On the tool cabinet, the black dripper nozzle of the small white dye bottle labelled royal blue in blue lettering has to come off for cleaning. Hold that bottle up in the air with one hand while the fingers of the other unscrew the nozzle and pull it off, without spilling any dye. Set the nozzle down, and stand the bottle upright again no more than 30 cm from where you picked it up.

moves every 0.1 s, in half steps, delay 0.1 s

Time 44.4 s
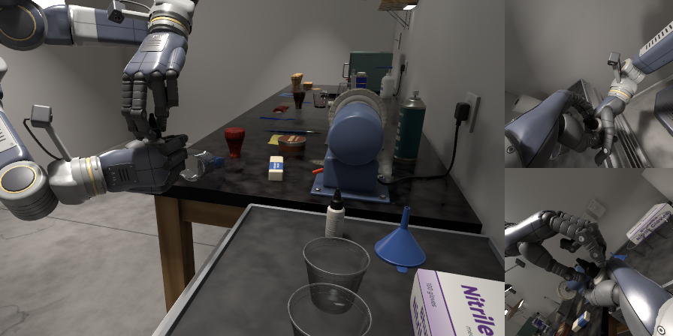C520 R469537396550492586586493450000t521555616i520540574m505536571r490533567l481527579e372509412 L461527382503600501540498592032t515477624i524429625m506430625r490460566l479461559e450493472

L496498499502594499500e528484419
L496498499502576499500
L498496499502554499500e511486449
L498498499502528501500
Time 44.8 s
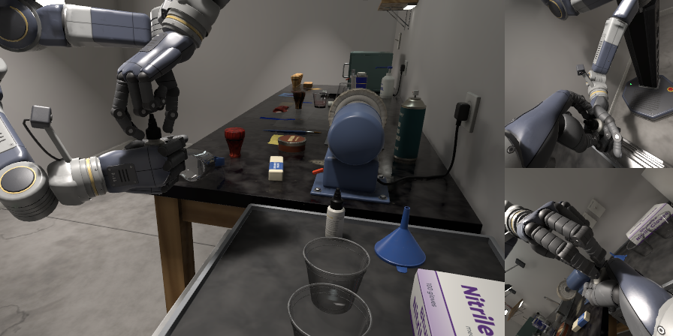C520 R469537396550492586586493450000t521555616i520540574m505536571r490533567l481527579e372509412 L461527382503600500586497551032t515477624i524429625m506430625r490460566l479461560e454491458

hold
hold
hold
L498500499t500495500i500504500m500504500
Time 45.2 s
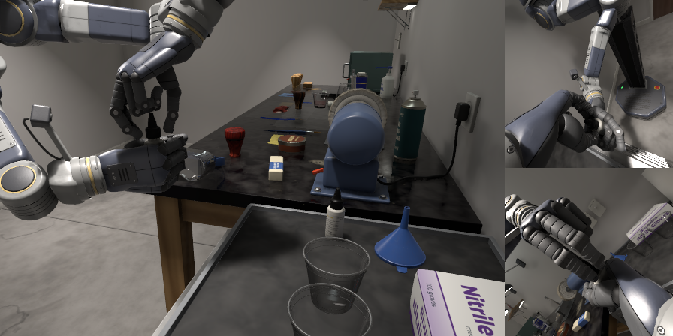C520 R469537396550492586586493450000t521555616i520540574m505536571r490533567l481527579e373509411 L461527382502600501590497544032t515477624i524429625m506430625r490460566l479461560e454490457

L498500499501500498500
L498502499m500504500
L500502500t500496500i500504500m500504500
Lm500504500
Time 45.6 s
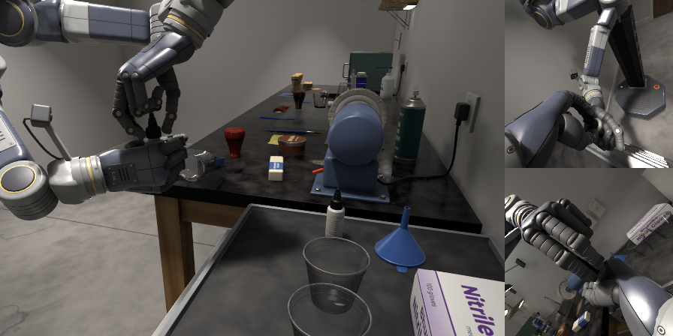C520 R469537396550492586586493450000t521555616i520540574m505536571r490533567l481527579e373509411 L462527382503600501590497544024t515472624i524433625m506433625r490460566l479461560e454490457

Lt500496500i500504500m500505500
Lt500496500i500504500m500499500
Lt500501500i499504500
Lt501495498i499501499m500504498
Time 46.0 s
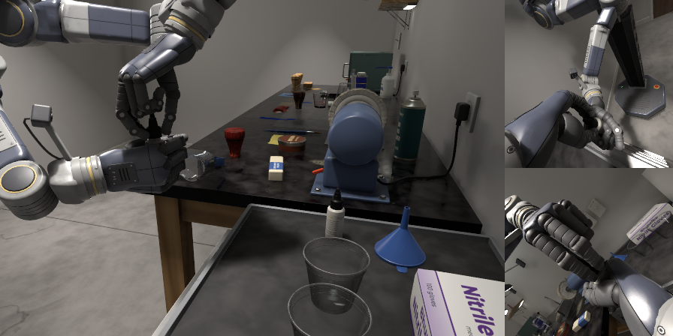C520 R469537396550492586586493450000t521555616i520540574m505536571r490533567l481527579e373509411 L462528382503600501590497544018t515470625i524436625m506436626r490460566l479461560e454491457

Lt501489497i499504499m500507498r500500497l500500497
Lt501492498i499502499m500505499l501500497
Lt501492498i499504499m500505499r500500497
Lt501489497i499506498m499507498r500500497l501499498
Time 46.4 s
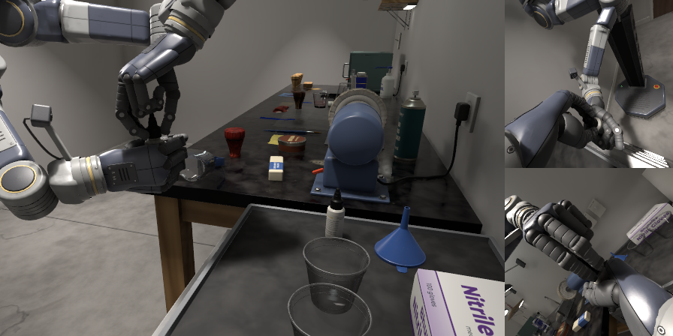C520 R469537396550492586586493450000t521555616i520540574m505536571r490533567l481527579e373509411 L462528382503600501590497544017t515468624i524436625m507436625r490460563l479461557e454491457

Lt502483494i499509497m499510496l500500498
L496498499t502482494r500500497l500500498
L496496499500494500500t502482494r500500497l500500498
L496494499498486499500i498509497l500499498
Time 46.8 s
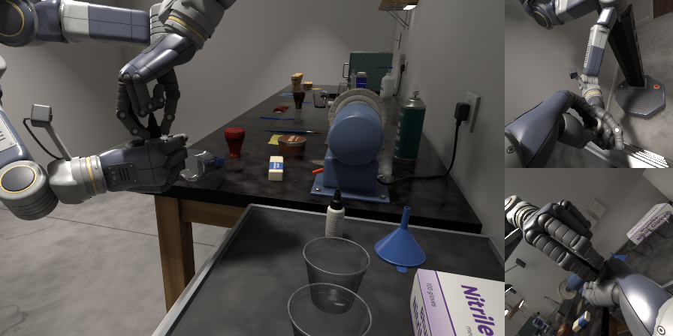C520 R469537396550492586586493450000t521555616i520540574m505536571r490533567l481527579e373509411 L462528382503600501590497544015t515468624i524437625m506437625r490460560l479460555e454491457

L496492499498480499500r500499498l500499498
L496490499500476500500t502481493m500510496l500499498e495494524
L496488499500472500500t502478492i498511497m500511496r500499499
L496490499498472499500t502482494i499509497m500509496r499499499l500499499
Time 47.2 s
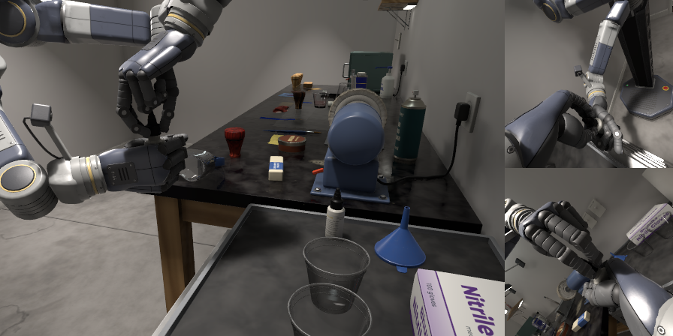C520 R469537396550492586586493450000t521555616i520540574m505536571r490533567l481527579e372509412 L462526382503600501581497558015t515467624i524437625m506437625r491459558l478459552e453490462

L496490499498476499500l500499499
L496494499500476500500r500499499
L496496499500468500500r500499499
L498496499498458499500e486498540
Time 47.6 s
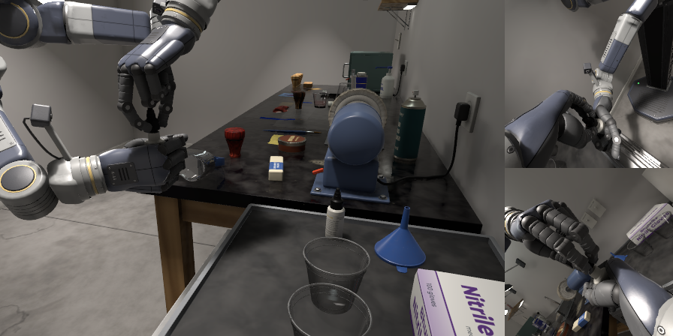C520 R469537396550492586586493450000t521555616i520540574m505536571r490533567l481527579e372509412 L461525382503600501567497574015t515467624i524438625m506437625r490458556l478458551e452491468

L496498499498454499500
L496498499498454499500
L496498499498454499500e486488533
L496498499498454499500
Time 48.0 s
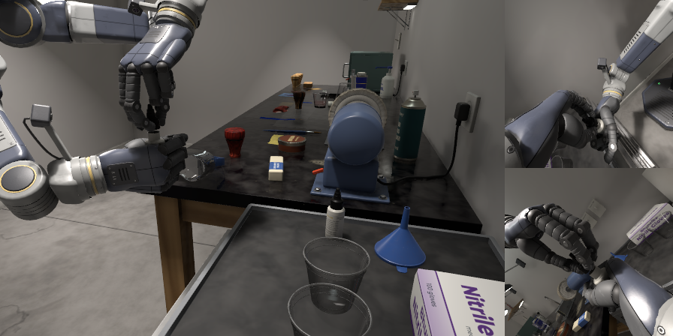C520 R469537396550492586586493450000t521555616i520540574m505536571r490533567l481527579e373509412 L461524383503600501538498593015t515467624i524438625m506437625r490458556l478458551e448489477

L496498499498454499500
L496496499498454499500
L496498499498454499500e485468521
L496498499498454499500
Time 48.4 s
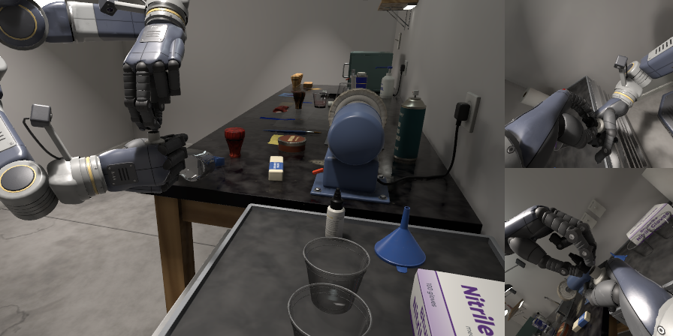C520 R469537396550492586586493450000t521555616i520540574m505536571r490533567l481527579e372510412 L461524383503600500503500600015t515467624i524438625m506437625r490458556l478458551e445484483

L496498499498454499500
L497498497500454500500
L497498497500452500500
L497498497498452499500e500472494
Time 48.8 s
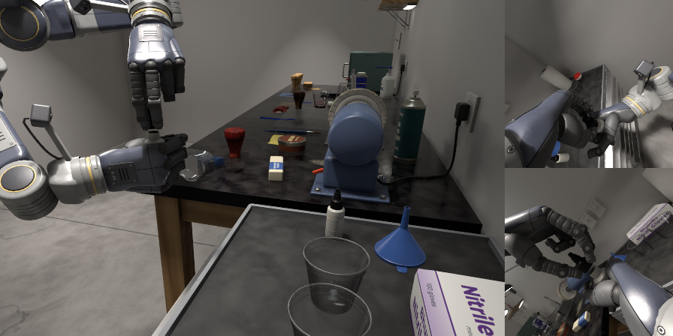C520 R469537396550492586586493450000t521555616i520540574m505536571r490533567l481527579e372510412 L461524383503600501468500595015t515467624i524438625m506437625r490458556l478458551e442475484

L496498499498454499500t501481493i498509497m500510496r500499500e507494492
L496498499498454499500
L496498499498452499500t501482494m500509496e514502475
L497498497498456499500t502481493m500510496
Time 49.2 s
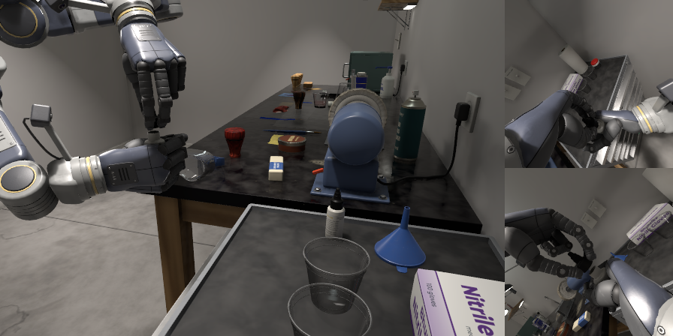C520 R469537396550492586586493450000t521555616i520540574m505536571r490533567l481527579e373509412 L461524383503600501437502577015t514467624i524438625m506437625r490457556l478458551e444474481

L497498497500474500500
Lt502482494m500509496
L496498499500498500500e502506499
hold
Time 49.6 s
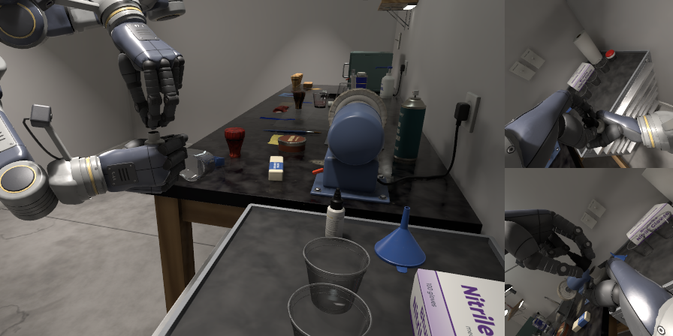C520 R469537396550492586586493450000t521555616i520540574m505536571r490533567l481527579e373509412 L461524382503600501425502566015t514467624i524438625m506437625r490457556l478458551e446473478

hold
L498500499
hold
L498490499
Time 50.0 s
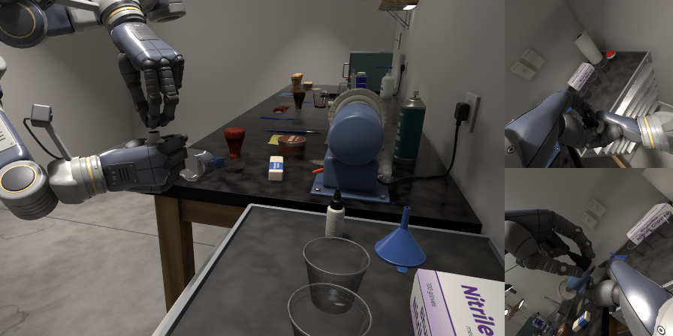C520 R469537396550492586586493450000t521555616i520540574m505536571r490533567l481527579e373509412 L461524383503600500425502566015t514467624i524438625m506437625r490457556l478458551e446474479

L498472499
L518474503502494501500
L548498512500486500500
L570524517499482502500
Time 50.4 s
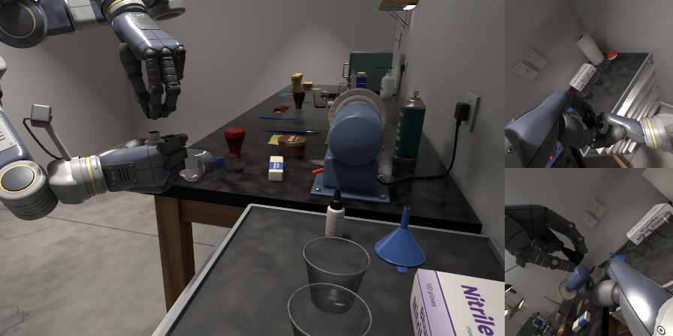C520 R469537396550492586586493450000t521555616i520540574m505536571r490533567l481527579e373509412 L463520383503600501424502564015t514467624i524438625m506437625r490457556l478458551e445472478

L580544520499480502500e503528505
L580554520499480502500e504526501
L579556522500480500500t503480493i498510497m499511496e504528499
L577554521500480500500t504477491i498511496m499512494e508536494
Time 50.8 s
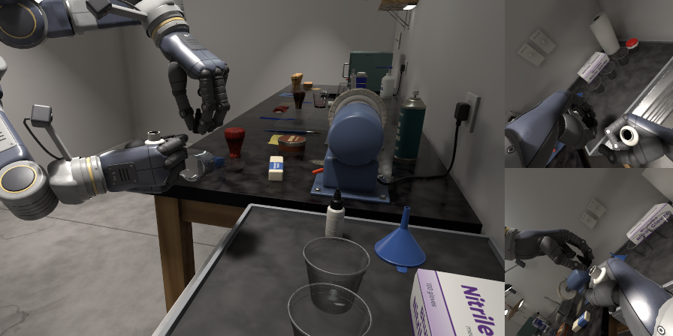C520 R469537396550492586586493450000t521555616i520540574m505536571r490533567l481527579e373509412 L480529388501600501415500553015t514467624i524438625m506437625r490457556l478458551e446478479

L578556519498480499500t504474490i497513496m499514494e510538488
L576560518498482499500e508534488
L571564519500484500500e508536486
L562570516500488500500t503475490i498513495e507544483
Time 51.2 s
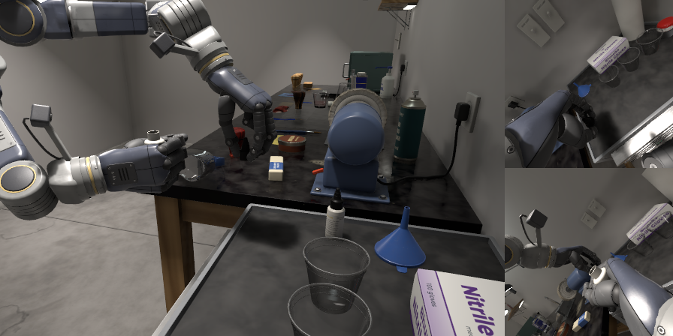C520 R469537396550492586586493450000t521555616i520540574m505536571r490533567l481527579e373510412 L500544393500600500408500538014t515467624i523438625m505438625r490457556l478458551e448487477

L548580512e505550485
L531590507501498498500e502550486
L516592503e500552485
L504578499e500542485
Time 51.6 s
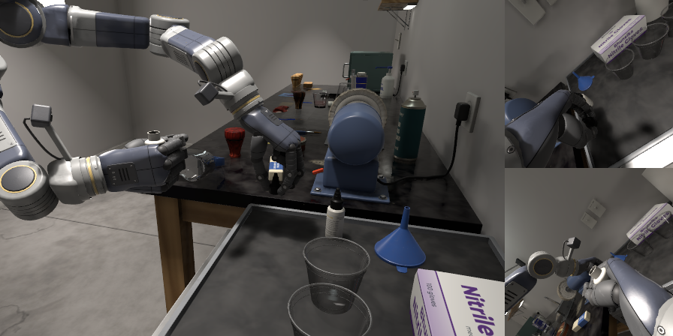C520 R469537396550492586586493450000t521555616i520540574m505536571r490533567l481527579e372509412 L510563396499600500406499534014t515467624i524438625m505438625r490457556l478458551e449498473

L498558499
L498540499t502478492i498511496m501511495
L496526499t502483494i499509497m501509496
L496514499
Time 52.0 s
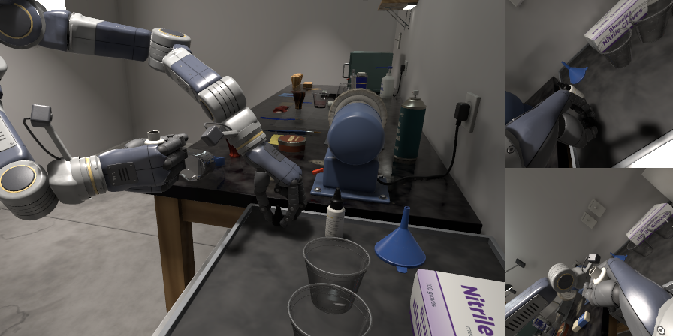C520 R469537396550492586586493450000t521555616i520540574m505536571r490533567l481527579e372509412 L511574396500600500406500534014t515467624i524438625m505438625r490457556l478458551e448503472

hold
hold
hold
hold
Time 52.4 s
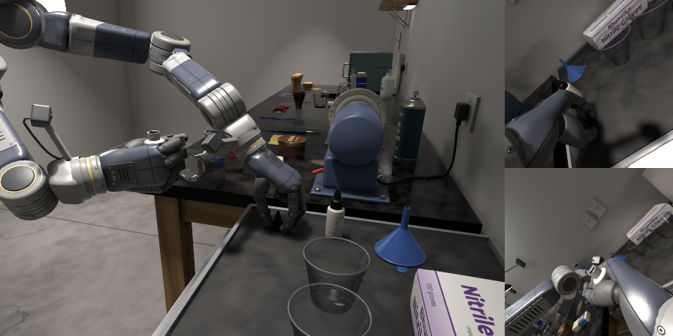C520 R469537396550492586586493450000t521555616i520540574m505536571r490533567l481527579e372509412 L511576396500600500406500534015t515467624i524438625m506437625r490457556l478458551e448504472

hold
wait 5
L498500499
L498502499
L496504499
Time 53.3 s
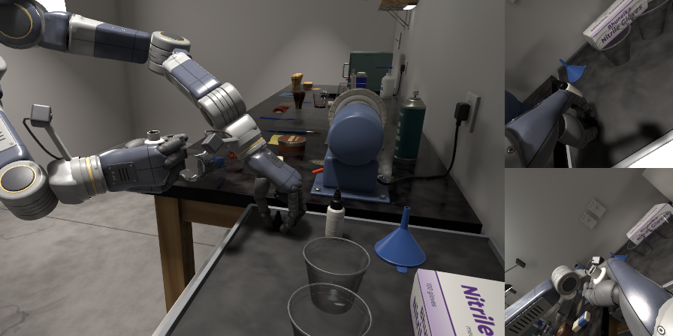C520 R469537396550492586586493450000t521555616i520540574m505536571r490533567l481527579e372509412 L511577396500600500406500534015t515467624i524438625m506437625r490457556l478458551e448505471

L496506499
L496506499
L496506499
L496506499
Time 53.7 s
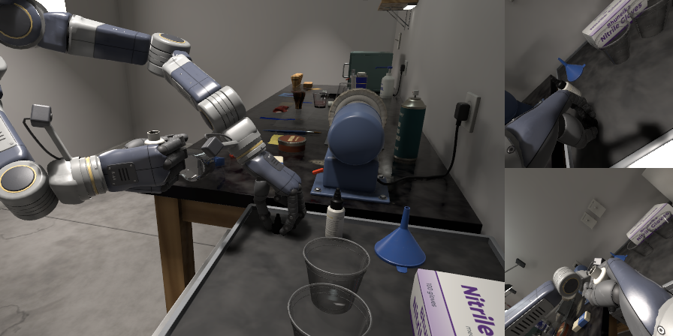C520 R469537396550492586586493450000t521555616i520540574m505536571r490533567l481527579e372509412 L511578396500600500406500534015t514467624i524438625m506437625r490457556l478458551e448505471

L498498499t502479492i497511496m500511495
hold
hold
hold
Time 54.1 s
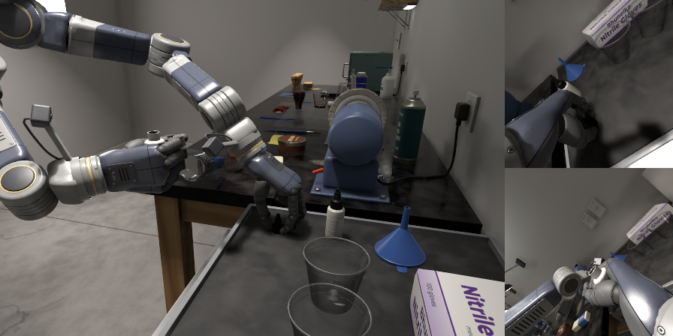C520 R469537396550492586586493450000t521555616i520540574m505536571r490533567l481527579e373509412 L511578396500600500406500534015t514468624i524438625m507438625r490457556l478458551e448506471

L496498499t503478492
hold
Lt502486496i499507498m499507497
Lt500497499i500502499m500502499
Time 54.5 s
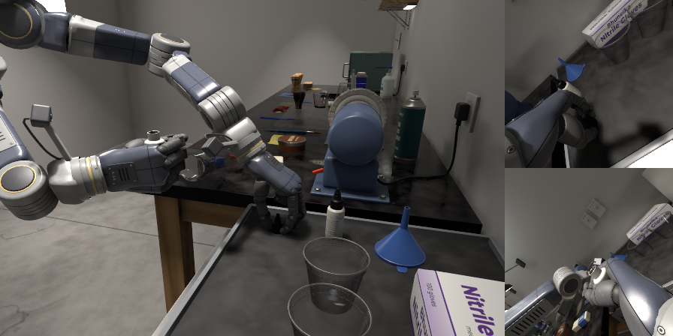C520 R469537396550492586586493450000t521555616i520540574m505536571r490533567l481527579e372509412 L511578396500600500406500534015t514468624i524438625m507437625r490457556l478458551e448506471

Lt500501500i500499500m500499500
Lt500502500i500498500m501498500
Lt500503500i499497500m500497500
Lt500503500i500497500m500497500
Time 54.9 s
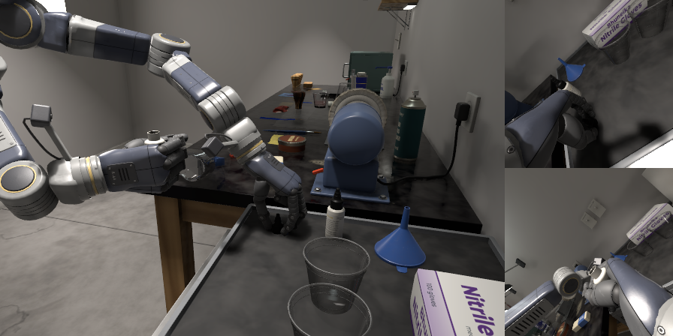C520 R469537396550492586586493450000t521555616i520540574m505536571r490533567l481527579e372509412 L511578396500600500406500534019t514470624i524436625m507435625r490457556l478458551e448506471

L496492499t500503500i500497500m500497500
L496474499i500499500m500499500
L496448499t501502500m500499500r500501502l500501503
L492420498i500499500r500502506e502460513
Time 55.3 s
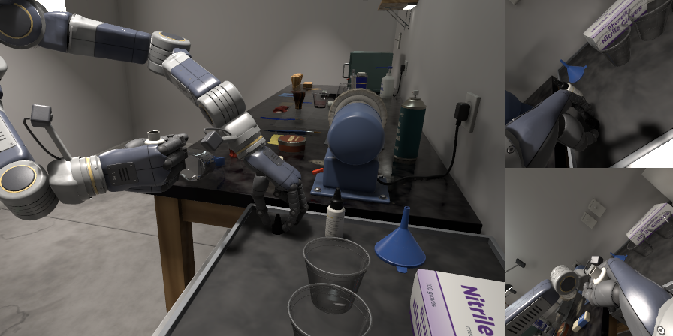C520 R469537396550492586586493450000t521555616i520540574m505536571r490533567l481527579e372509412 L511572396500600500406500534025t514473624i524433625m506432625r490458557l478458551e448503473

L483400495r500501505l501502506e505444512
L465394490r500501503l500501503e502440513
L446400484500502500500r500500502l500500503e497448516
L430408481r500500502l500500502e496454513
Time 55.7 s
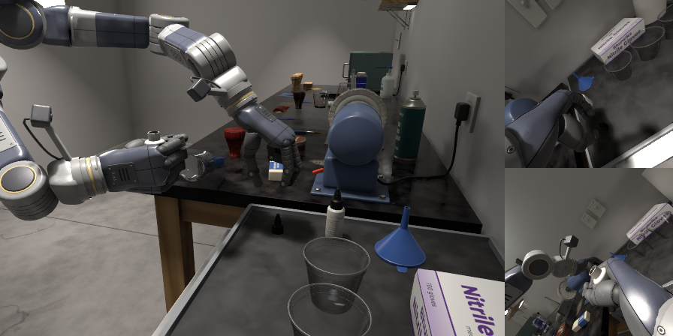C520 R469537396550492586586493450000t521555616i520540574m505536571r490533567l481527579e372509412 L504550394500600500406500535027t515474624i524432625m506432625r490459562l478460556e448491476

L419418478501504498500r500500502e495452509
L413424476501504498500r500500502
L412426474500504500500r500500502l501500501
L410424473500504500500
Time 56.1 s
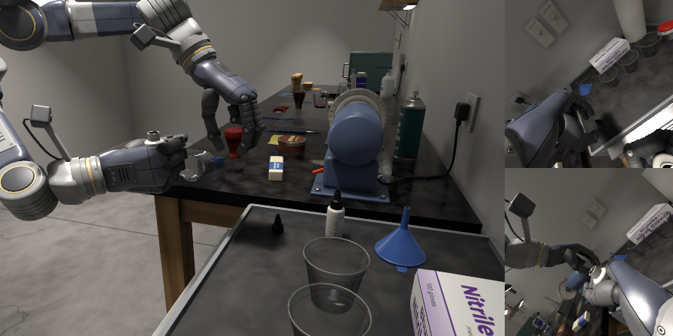C520 R469537396550492586586493450000t521555616i520540574m505536571r490533567l481527579e372510412 L486533390502600500407502537027t515474624i524432625m506432625r490459565l478460558e447481478

L408430473501506498500r500501501l500501501e500450485
L404440471501506498500r500501501l500501501
L409462475
L433510480
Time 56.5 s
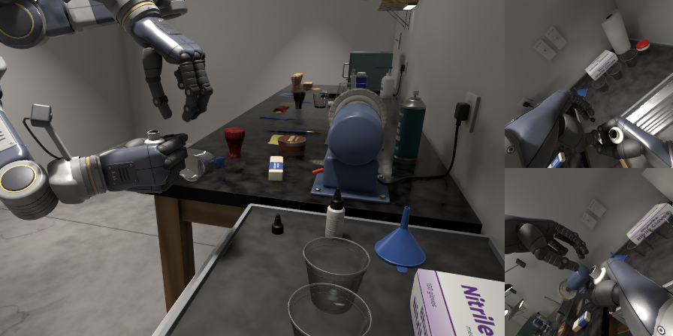C520 R469537396550492586586493450000t521555616i520540574m505536571r490533567l481527579e373509412 L466520384504600500408503540027t515474624i524432625m506432625r490460566l479461560e448472473

L460544486
L481544492e507514490
L494528498500502500500
L496512499
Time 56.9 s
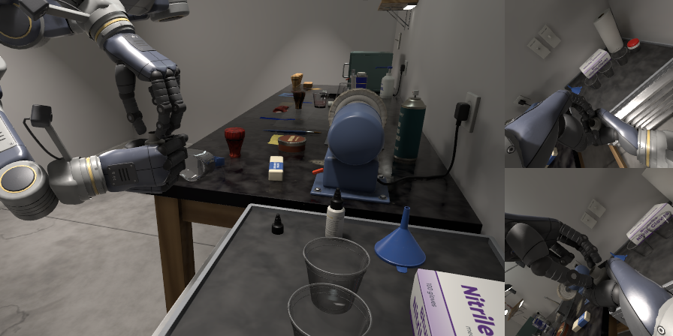C520 R469537396550492586586493450000t521555616i520540574m505536571r490533567l481527579e373509412 L461529383503600500409503540027t515474624i524432625m506432625r490460566l479461560e449474471

hold
Lt500501500
Lt500501501
hold
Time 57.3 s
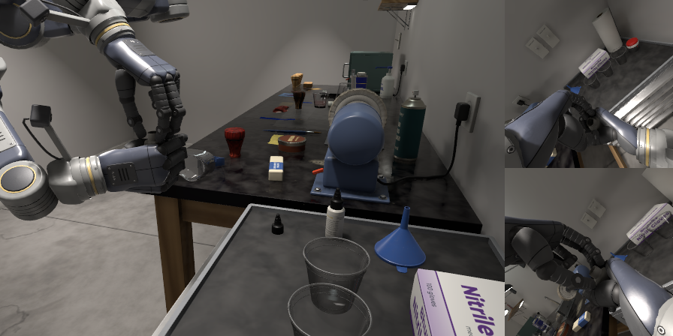C520 R469537396550492586586493450000t521555616i520540574m505536571r490533567l481527579e373509412 L461529382503600500409503541027t515474624i524432625m506432625r490460566l479461560e449475471

L498500499
L498500499
Lt501501500
hold
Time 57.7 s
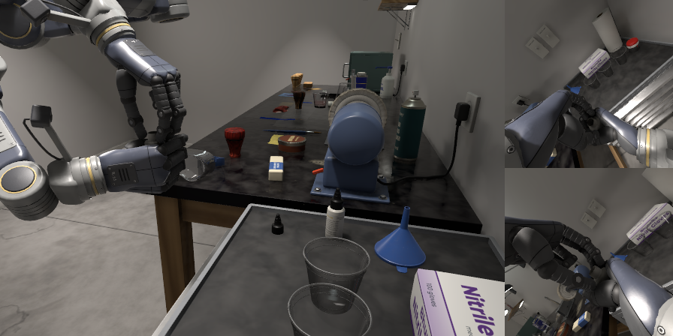C520 R469537396550492586586493450000t521555616i520540574m505536571r490533567l481527579e373509412 L461529383503600500409503541028t515474625i524432625m506432625r490460566l479461560e449475471

hold
L499502498t500495500i500504500m500505500
hold
L499500498t500494500m500505500
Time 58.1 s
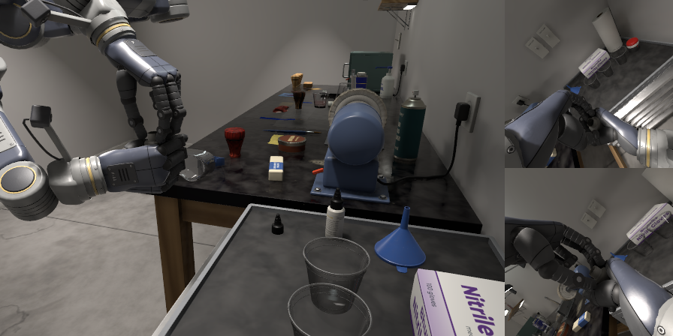C520 R469537396550491586586493450000t521555616i520540574m505536571r490533567l481527579e373510412 L461529382503600500409503541023t515473625i524435625m506435625r490460566l479461560e449475471

Lt500494499i500504500m500505500
Lt500493499m500505500
Lt500493499i500504500m500505500
Li500504500m500505500
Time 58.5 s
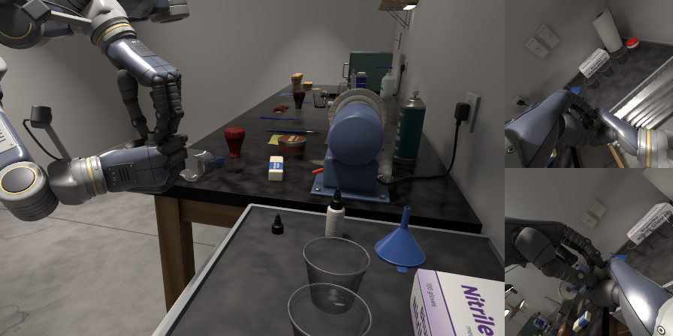C520 R469537396549491586586493450000t521555616i520540574m505536571r490533567l481527579e373510411 L461529382503600500409503541014t515468624i524438625m506440625r490460566l479461560e449475471

Lt500501500i500504500m500500499
Li500504500m500500499
Lt501498499i499500500m500502499
Lt501491498i499502499m500505499r500500499l500500499
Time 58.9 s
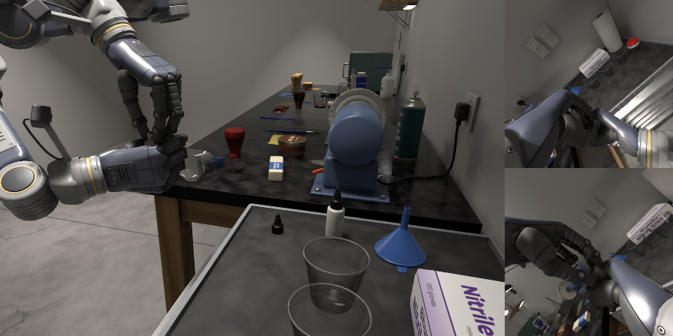C520 R469537396550491586586493450000t521555616i520540574m505536571r490533567l481527579e373509412 L461529382503600500409503541012t515469624i524442626m507440625r490460566l479461560e449475471

Lt502486496i499504498m499508498r500500497l501500497
Lt501484496i499506498m499509497
Lt501484495i499507498r500500497l501499497
Lt501483494i499507497m500509496r500500497l501500497
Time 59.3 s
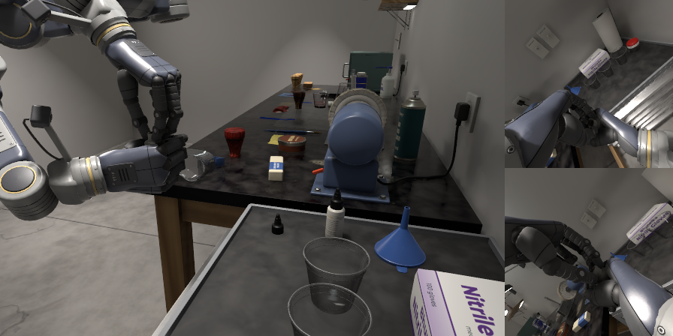C520 R469537396550491586586493450000t521555616i520540574m505536571r490533567l481527579e373509412 L461529382503600500409503541009t515466624i524442625m506442625r490460563l479461557e449475471

Lt501484494r500500497l500500498
Lr500500497l500500498
hold
Lr500499497l500499498
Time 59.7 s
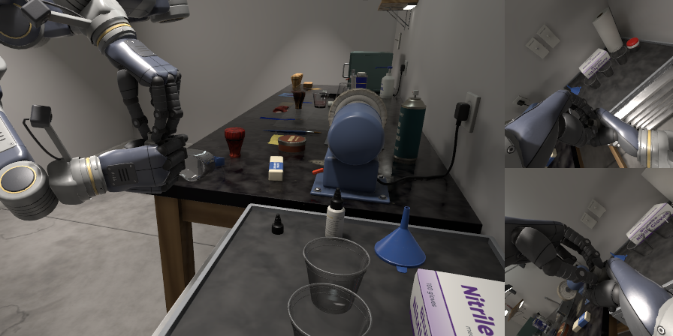C520 R469537396550491586586493450000t521555616i520540574m505536571r490533567l481527579e373509412 L461529382504600500409503541009t515466624i524442625m507442625r491460560l479461554e449475471

hold
hold
Rt499503499i500499498m500500498r500501499 Li498507498r499499499l500499499
Rt500501500i500499500m500500499r500500501l500499500
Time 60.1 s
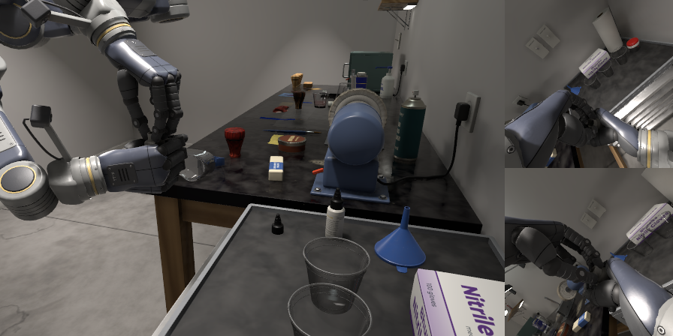C520 R469537396550491586586493450000t521555616i520540574m505536571r490532567l481527579e373509412 L461529382504600500409503541009t515466624i524442625m507442625r490459557l479460552e449475471

Rt500499500i500501500m500501500r500501501l499501501
Rt500498500i500501500m500502500r499502501 Lt500484495m499508497r500499499l500499499
Rt500497500i501502501m500502501l499502501
Rt499484505i501503516m500507519r499507519l497514515
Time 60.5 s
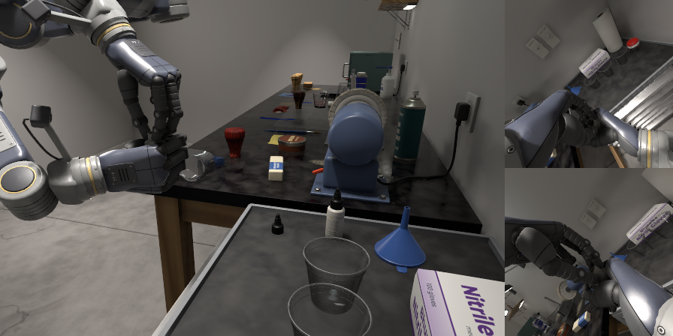C520 R469537396550491586586493450000t521552617i520541576m505537573r489533569l479528580e373509412 L461529382504600500409503541009t514466624i523442625m506442625r490458556l478458551e449475471

Rt496463507i503522542m499529542r499532545l497529527
Rt495461506i502542544m499539544r499549547l494541526
Rt496474503i501535528m499531526r499536527l495538514
Ri499520508m500521511r499522508l499524503
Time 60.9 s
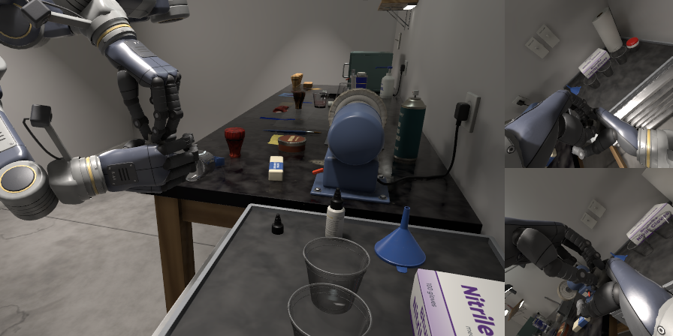C520 R469537396550492586586493450046t516513624i522577623m504572620r488575619l473569610e373509412 L461529382503600500409503541008t513465624i523442625m506442625r490458556l478458551e449475471

Rt499496500i499506502m500511504r499509502l500516499
Ri499504501m500508503l500510499
Ri499504500m500504501r500504501l499507499
Rt500499500m500503501
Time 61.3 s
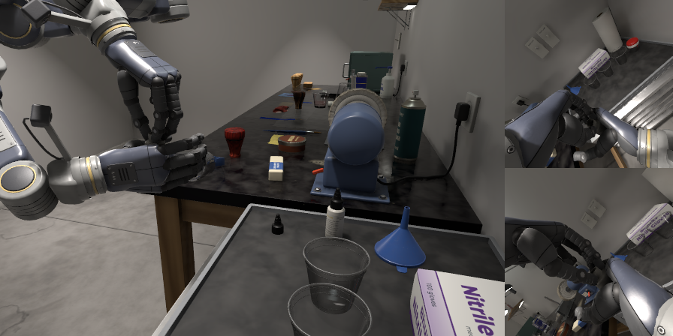C520 R469537396550492586586493450059t515509624i521583625m504583625r487584621l473586610e373509412 L461529382503600500409503541008t513465624i523442625m506442625r490458556l478458551e449475471

R495500496
R488500484r500501500l500501500
R480502469
R471504452
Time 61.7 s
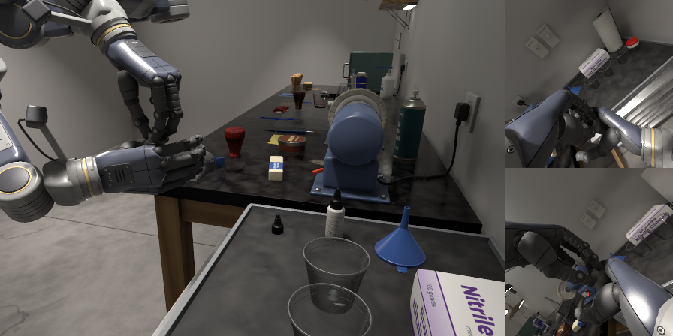C520 R467537393550492586586493450062t515509625i521585625m504585625r488585622l472588609e373511411 L461529382503600500409503541008t513465624i523442625m506442626r490458556l478458551e449475471

R463504437
R460504432
R459506434e518530480 L501498498
R459506434 L513498498
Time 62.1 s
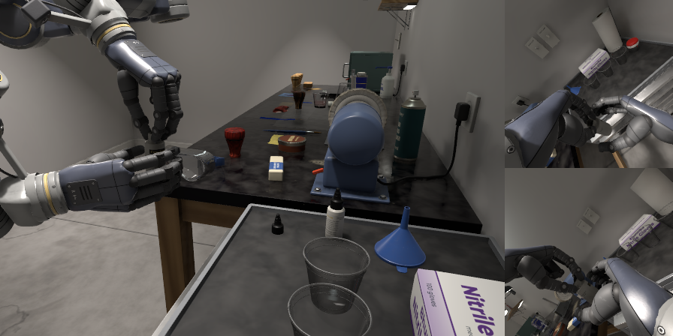C520 R459538378550492586586493450062t515509625i521585625m504585625r488586622l472588609e375517408 L461529382503600500409503541008t513465624i523442625m506442626r490458556l478458551e449475471

R460506432 L532498497499500502500
R459506434 L554500495
R462504439 L571500492499500504500e501510496
R469504449 L582502491e504510495
